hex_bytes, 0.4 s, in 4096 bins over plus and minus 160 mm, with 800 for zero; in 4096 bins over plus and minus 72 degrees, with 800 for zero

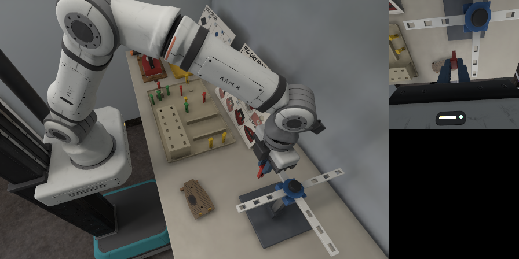R 170 509 272, -1 100 0, 32 1 -95, 13. Base. Camera 811, -3 78 62, 100 4 0

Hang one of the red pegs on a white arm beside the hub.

82DA737E580880D7F1FFB800800800
